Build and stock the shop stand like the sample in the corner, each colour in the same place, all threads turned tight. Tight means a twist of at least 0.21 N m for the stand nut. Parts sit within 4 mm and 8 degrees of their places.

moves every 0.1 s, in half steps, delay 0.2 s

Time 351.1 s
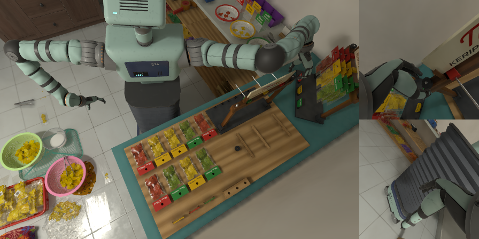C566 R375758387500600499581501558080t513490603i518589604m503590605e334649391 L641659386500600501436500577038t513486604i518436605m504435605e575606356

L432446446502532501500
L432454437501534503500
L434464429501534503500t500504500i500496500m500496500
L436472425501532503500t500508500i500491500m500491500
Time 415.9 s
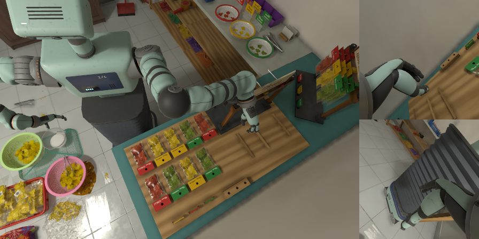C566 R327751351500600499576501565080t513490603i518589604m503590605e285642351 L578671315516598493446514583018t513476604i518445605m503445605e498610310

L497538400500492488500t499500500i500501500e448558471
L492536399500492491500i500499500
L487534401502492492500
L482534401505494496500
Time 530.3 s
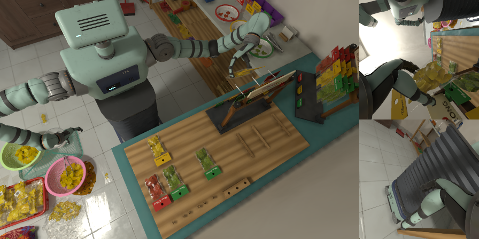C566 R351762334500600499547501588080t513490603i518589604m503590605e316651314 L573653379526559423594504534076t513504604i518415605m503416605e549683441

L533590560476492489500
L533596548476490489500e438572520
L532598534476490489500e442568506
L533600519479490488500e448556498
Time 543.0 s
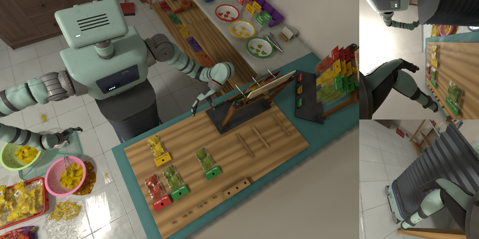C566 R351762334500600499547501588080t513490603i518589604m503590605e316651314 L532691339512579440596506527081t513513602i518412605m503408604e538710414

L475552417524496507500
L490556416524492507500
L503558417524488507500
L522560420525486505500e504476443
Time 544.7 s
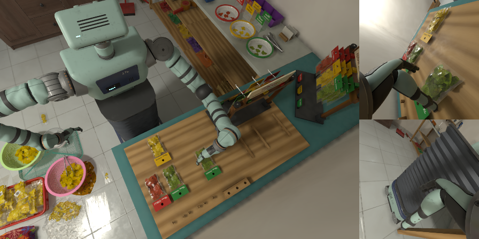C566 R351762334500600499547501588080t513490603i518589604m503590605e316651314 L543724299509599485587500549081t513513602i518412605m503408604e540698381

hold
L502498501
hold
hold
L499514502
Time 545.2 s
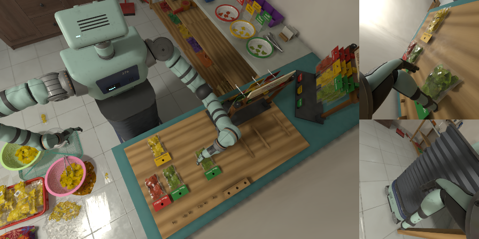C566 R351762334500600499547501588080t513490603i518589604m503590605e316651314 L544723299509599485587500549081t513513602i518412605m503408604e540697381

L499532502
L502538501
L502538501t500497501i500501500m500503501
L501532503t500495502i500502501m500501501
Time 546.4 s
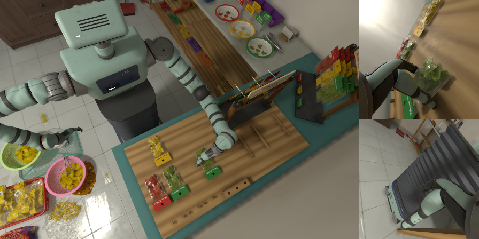C566 R351762334500600499547501588080t513490603i518589604m503590605e316651314 L544735298509598485587500550081t512509604i517414605m503417605e537702382

Lt500491502
Lm500502500
Li500504501m500503500
hold
hold
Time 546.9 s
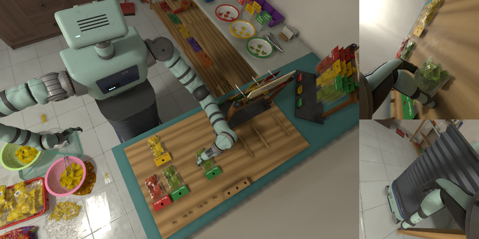C566 R351762334500600499547501588080t513490603i518589604m503590605e316651314 L544735299509598485587500550079t512507604i517415605m503417606e537701381

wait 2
L499476502
L496452503498500499500
L484440505493502496500
L468440507487506495500e499510513
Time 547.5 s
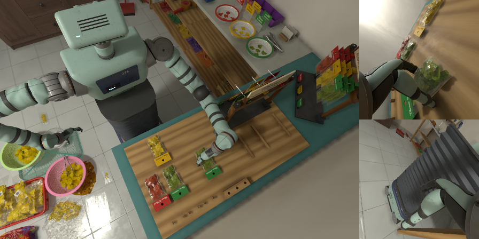C566 R351762334500600499547501588080t513490603i518589604m503590605e316651314 L544732298509598485587499550078t512507604i517415606m503417606e539700382

L455456514478510490500e488530525
L448472524470512488500
L455480535467512486500
L468484541467510486500
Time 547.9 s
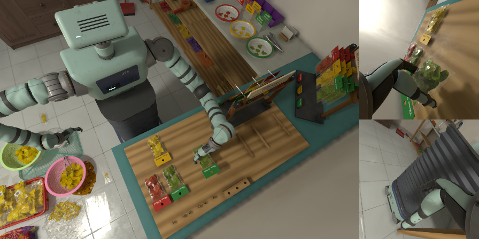C566 R351762334500600499547501588080t513490603i518589604m503590605e316651314 L536721300515595472589500545078t512507604i517415606m503417606e537706388

L483486548467510489500
L493488553467508489500
L501490556467506486500
L507490557467506486500
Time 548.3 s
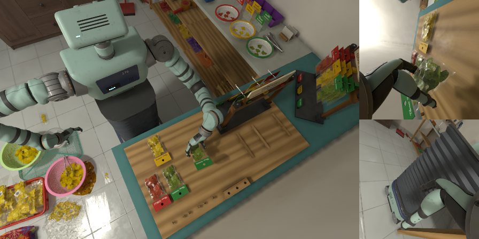C566 R351762334500600499547501588080t513490603i518589604m503590605e316651314 L530718308521582447592501538078t512507604i517415606m503417606e532715403

L514488561467504486500
L517490564468502484500
L520492566468500484500e447524578
L524492568466500483500e440520574
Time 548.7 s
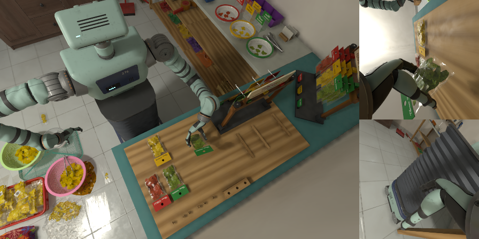C566 R351762334500600499547501588080t513490603i518589604m503590605e316651314 L533715322529560426594499535078t512507604i517415606m503417606e525721422

L527492575466500483500e437514575
L528492580468498484500
L530492586468496484500
L532492589466494483500
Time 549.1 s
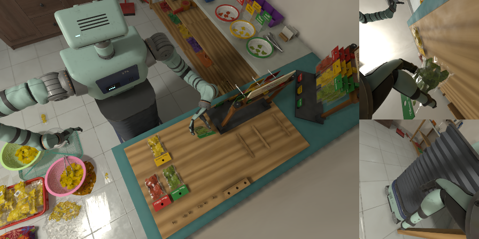C566 R351762334500600499547501588080t513490603i518589604m503590605e316651314 L538713336534539414593497536078t512507604i517415606m503417606e511724438

L537488594468494484500
L543484595469492485500e446496539
L553480589469492485500e462498522
L562478581472492489500e487498511
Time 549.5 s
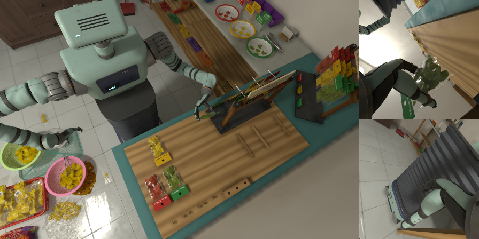C566 R351762334500600499547501588080t513490603i518589604m503590605e316651314 L546710356541512410591495541078t512507604i517415606m503417606e497723451

L575480567474492493500
L583482553475492495500
L573484537481494496500
L555490521488496498500
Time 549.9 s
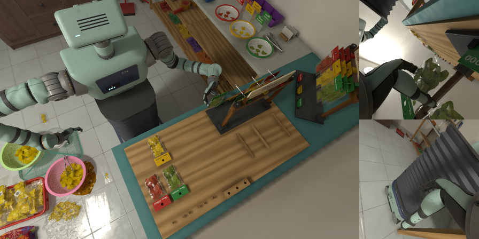C566 R351762334500600499547501588080t513490603i518589604m503590605e316651314 L561705373547490412588497548078t512507604i517415606m503417606e499722452

L529494509493496501500
hold
hold
hold
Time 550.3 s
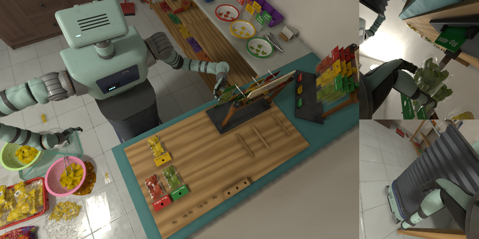C566 R351762334500600499547501588080t513490603i518589604m503590605e316651314 L571703378550483415586500550078t512507604i517415606m503417606e503722450

hold
hold
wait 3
L497496501
hold
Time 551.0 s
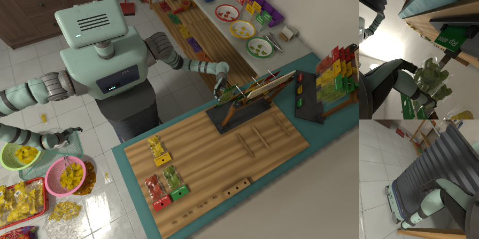C566 R351762334500600499547501588080t513490603i518589604m503590605e316651314 L571703377550483415586500551078t512507604i517415606m503417606e503722450

L499498502
hold
L501494503
L502472501501502498500
L503452499
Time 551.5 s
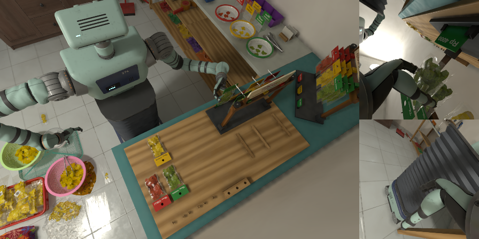C566 R351762334500600499547501588080t513490603i518589604m503590605e316651314 L571703377550483415586500551078t512507604i517415606m503417606e503722450

L504448497503500499500
L504454497e517496494
L506470494e513500489
L506484490
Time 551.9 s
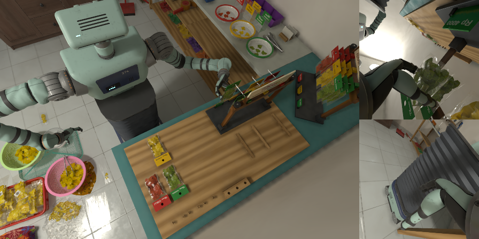C566 R351762334500600499547501588080t513490603i518589604m503590605e316651314 L571693377549484414587498550078t512507604i517415606m503417606e507720451

L508494486
L512498484
L516498472
L518498464i500502501
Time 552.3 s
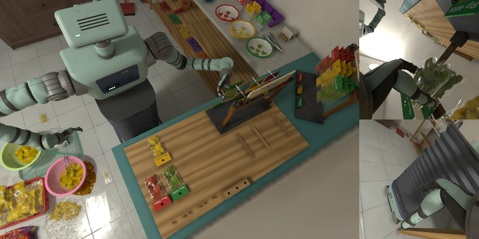C566 R351762334500600499547501588080t513490603i518589604m503590605e316651314 L573692373549484414587498550078t512507604i517415606m503417606e510720448

L517500470
L509502480
L504500493
L500498500
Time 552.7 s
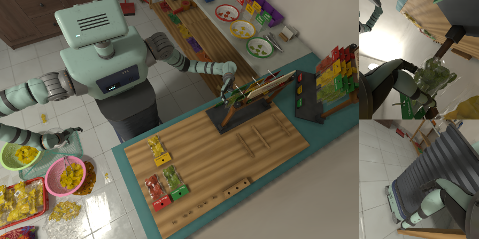C566 R351762334500600499547501588080t513490603i518589604m503590605e316651314 L577692366549484414587499550079t512507604i517414605m503417606e514720444

hold
hold
L501498498
L502498497
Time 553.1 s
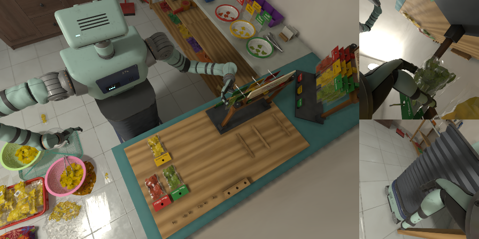C566 R351762334500600499547501588080t513490603i518589604m503590605e316651314 L577692366549484414587498550079t512507604i517414605m503417606e514720444

L503500499
L501500503t500496501
Lt500499500i500501500m500501500
L499498502t500501500i500499500m500499500
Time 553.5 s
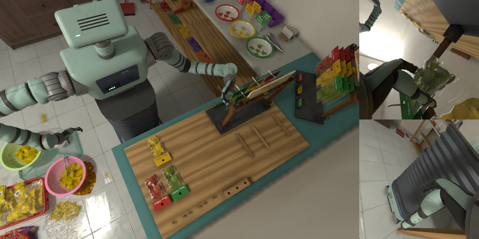C566 R351762334500600499547501588080t513490603i518589604m503590605e316651314 L578693365549484414587498550079t512507604i517414605m503417606e515720443

Li500498499m500498500
L499498502t501501500i500497499m500497500
L497498501t501501500i500496499m500497500
L496498503t501504498i500492496m500493499
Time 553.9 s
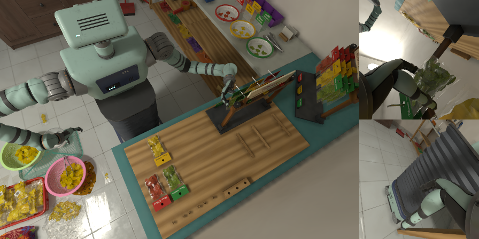C566 R351762334500600499547501588080t513490603i518589604m503590605e316651314 L577693365549484414587498550081t512510603i517415605m503415606e515720443

L490496513
L485496526t500502499i500496498
L477496542i500500501
L470498554
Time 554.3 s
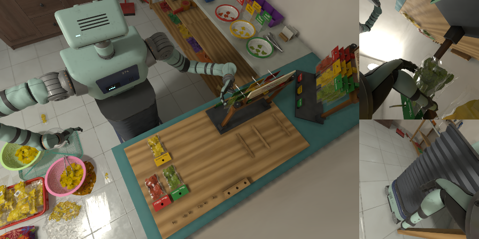C566 R351762334500600499547501588080t513490603i518589604m503590605e316651314 L576693368549484414587498550081t513513602i517408602m503409605e513720446

L469498551e462502527
L477496542
L486498524
hold
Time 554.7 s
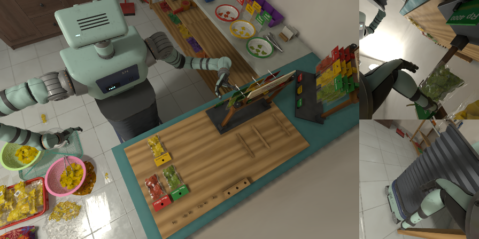C566 R351762334500600499547501588080t513490603i518589604m503590605e316651314 L570693378549484415586498550081t513512602i517409603m503409605e505720452

hold
hold
hold
hold
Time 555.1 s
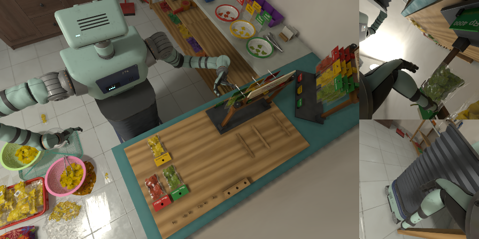C566 R351762334500600499547501588080t513490603i518589604m503590605e316651314 L569693379549484414587498550081t513512602i517409603m503409605e504720452

L485488498504504505500
L471478491509510508500
L459472475516516512500
L450466458523518515500
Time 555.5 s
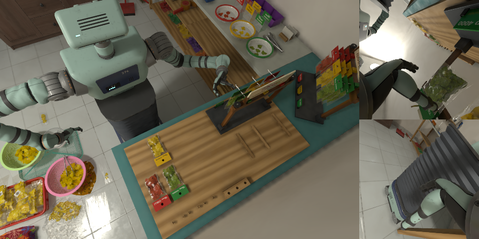C566 R351762334500600499547501588080t513490603i518589604m503590605e316651314 L565691377545490411589500546081t513512602i517409603m503409605e505719454

L449464448525518516500
L448466446524520518500e552480493
L447468443524520518500e558478482
L449470439525518516500e564474476
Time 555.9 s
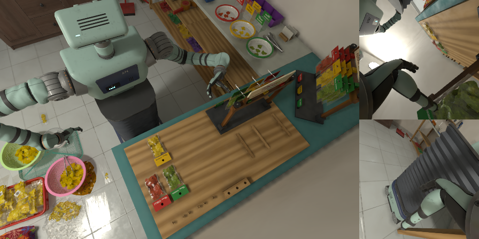C566 R351762334500600499547501588080t513490603i518589604m503590605e316651314 L554685367534511406594504534081t513512602i517409603m503409605e514714455

L451474436527516517500e570470468
L452478434527514517500e572468458
L451482431528514516500e572466449
L451486429530512517500e569464438
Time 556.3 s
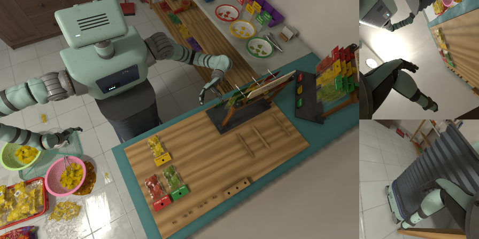C566 R351762334500600499547501588080t513490603i518589604m503590605e316651314 L543681352520533408596510524081t513512602i517409603m503409605e529708448

L448494425531510515500e563464428
L443500422531508515500e558466418
L441506421531506515500e548470410
L440512418532504513500e537474401
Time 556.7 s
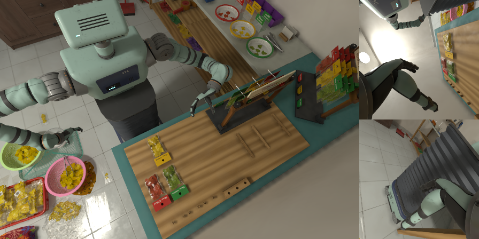C566 R351762334500600499547501588080t513490603i518589604m503590605e316651314 L531681335508556417597516520081t513512602i517409603m503409605e544700432

L441518417532502513500e524480396
L444524416530502512500e512484392
L448530416529502509500e502488394
L448534416529500509500
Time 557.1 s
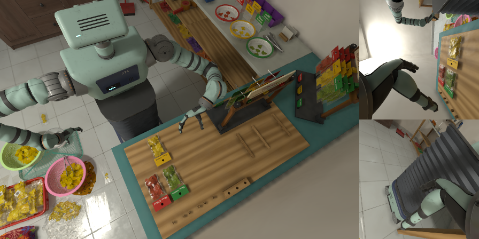C566 R351762334500600499547501588080t513490603i518589604m503590605e316651314 L518686317500575434595521523081t513512602i517409603m503409605e550695410

L449536414528498507500
L451538415528498507500
L450540417527498506500
L451542420528496504500
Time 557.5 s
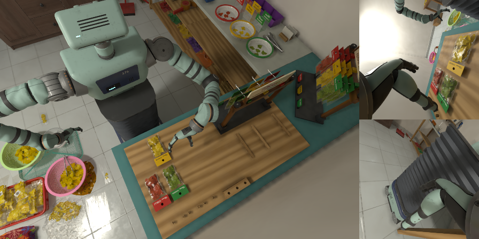C566 R351762334500600499547501588080t513490603i518589604m503590605e316651314 L507695299495588452594520528081t513512602i517409603m503409605e547692387

L451546420529494502500
L448548421528492500500
L447548422526492499500
L445550426526490499500
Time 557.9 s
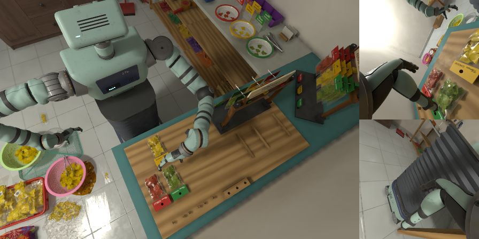C566 R351762334500600499547501588080t513490603i518589604m503590605e316651314 L497706281495596473592515536081t513512602i517409603m503409605e537688367

L443552429526488499500
L444550436524488498500
L451542452519490495500
L462530470512492495500
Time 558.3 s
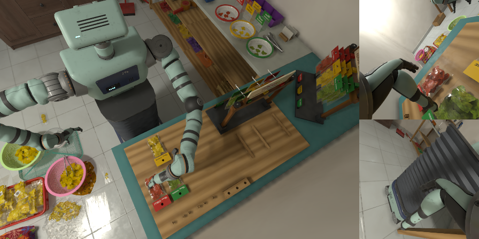C566 R351762334500600499547501588080t513490603i518589604m503590605e316651314 L484719264498600495588504546081t513512602i517409603m503409605e519682349

L479516488506494497500
hold
hold
hold
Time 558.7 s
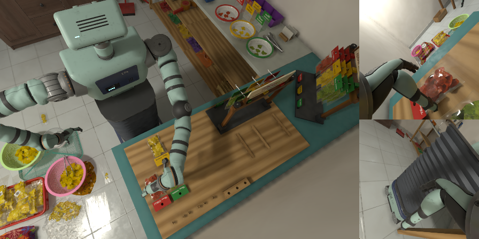C566 R351762334500600499547501588080t513490603i518589604m503590605e316651314 L480723262500600500587500550081t513512602i517409603m503409605e510678343

hold
hold
hold
L500496504
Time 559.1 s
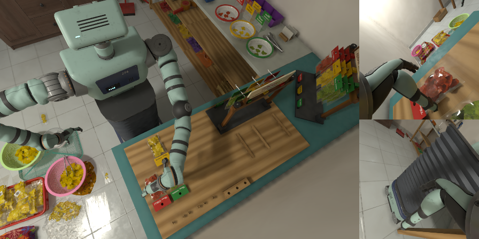C566 R351762334500600499547501588080t513490603i518589604m503590605e316651314 L480723262500600500587500550081t513512602i517409603m503409605e510679343

hold
L500496504
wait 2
L502514505
L502532505
L502540505
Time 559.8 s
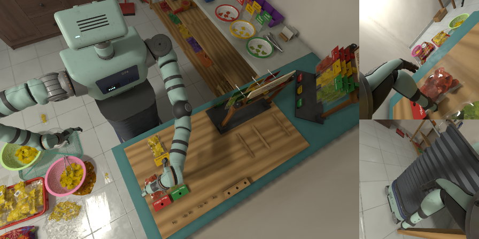C566 R351762334500600499547501588080t513490603i518589604m503590605e316651314 L480723262500600500587500550081t513512602i517409603m503409605e510679344

L503540504t500497501i500503501m500503500
L500534504m500502500
L500524504500500500500t500495502i500504502
L500510504t500497501m500503501
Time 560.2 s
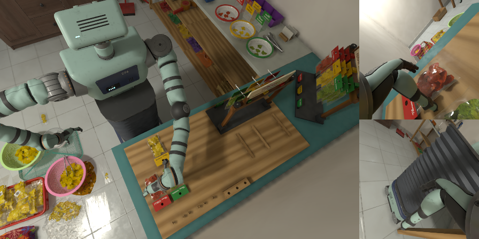C566 R351762334500600499547501588080t513490603i518589604m503590605e316651314 L480732262500600500587500550081t513511603i517410604m503410605e507682344

L499500502500502500500t500494501i500503501m500507501
Lt500493501
Lt500498501i501499500m500505500
Lm500499500
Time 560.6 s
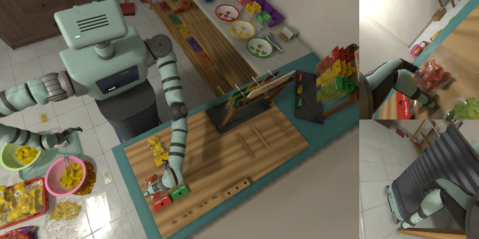C566 R351762334500600499547501588080t513490603i518589604m503590605e316651314 L480735262500600500587500549080t513508604i517414605m503415605e505682343

Lt500493502i500502501m500501500
Lt500488502i500504501
Lt500489501m500503500
Lt500491501i500504501
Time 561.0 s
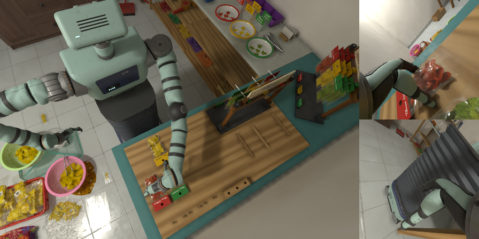C566 R351762334500600499547501588080t513490603i518589604m503590605e316651314 L480735262500600500587500549079t513507604i518414605m503416605e505682343

Lt500493501m500504500
hold
L502496505
L502484505
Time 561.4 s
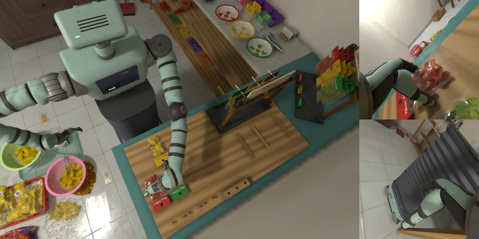C566 R351762334500600499547501588080t513490603i518589604m503590605e316651314 L480735262500600500587500549077t513505604i518414605m503416605e505682343

L500464504
L508440507
L520418509498502499500
L537410516497506501500e542474507
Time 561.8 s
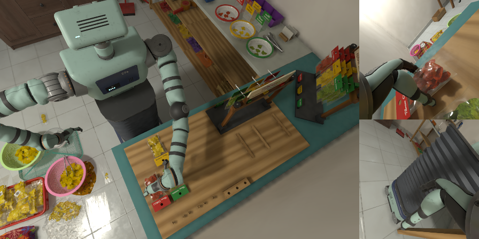C566 R351762334500600499547501588080t513490603i518589604m503590605e316651314 L481728262500600500587500549077t513505604i518414605m503416605e509680344

L554412523496508500500e548474513
L564414529495508497500
L567414533496508495500
L565416536495508497500
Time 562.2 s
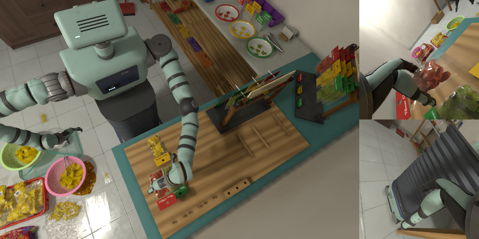C566 R351762334500600499547501588080t513490603i518589604m503590605e316651314 L494707267502600496590500544077t513505604i518414605m503416605e521675347

L564416538495508497500
L565416539493508496500
L565418543492508498500
L565420548492506498500
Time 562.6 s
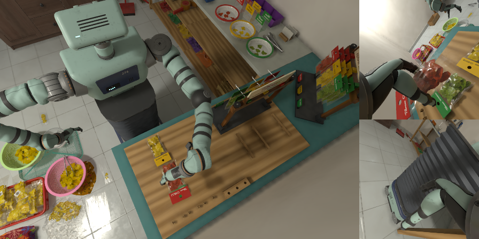C566 R351762334500600499547501588080t513490603i518589604m503590605e316651314 L506691274504600491592499539077t513505604i518414605m503416605e533666354

L564420550492506498500
L564424554490506497500
L563428559489506496500
L564430561488506498500e536476550
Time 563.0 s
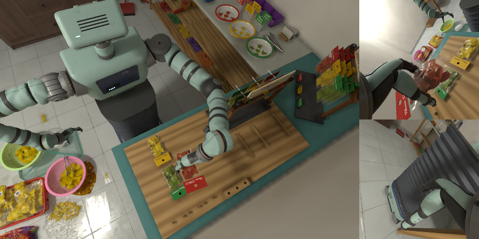C566 R351762334500600499547501588080t513490603i518589604m503590605e316651314 L520674284506599484594500535077t513505604i518414605m503416605e544658363

L564434566488504498500e534482554
L563440572487504499500
L564446577484504500500t499493501
L565452580484504500500
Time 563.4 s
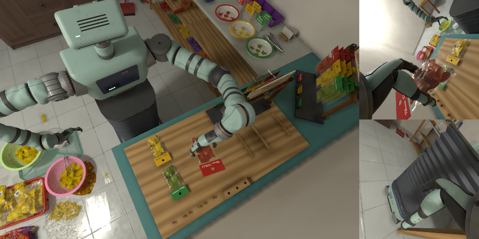C566 R351762334500600499547500588080t513490603i518589604m503590605e316651314 L536659300507596472595502531077t513505604i518414605m503416605e552654376

L563458584482504499500
L562462585482502499500
L563466588481502501500
L564470591479502500500
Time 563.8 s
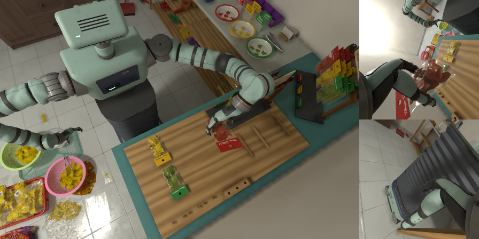C566 R351762334500600499547501588080t513490603i518589604m503590605e316651314 L548651315507591460596505529077t512505604i518414605m503416605e558652395

L563474593479502500500e506504588
L560478593479502500500e500504585
L560482593479502500500e495504582
L562488594479500500500
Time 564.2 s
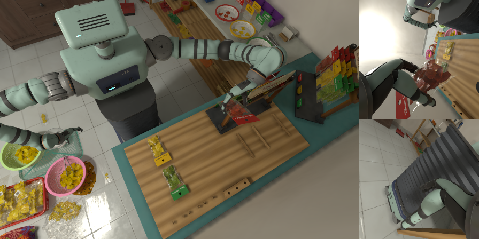C566 R351762334500600499547501588080t513490603i518589604m503590605e316651314 L563644337507583444596510526077t512505604i518414605m503416605e560653415

L563492593479500497500
L562498594479500497500
L562504594479498497500
L561512592479498497500e482520552
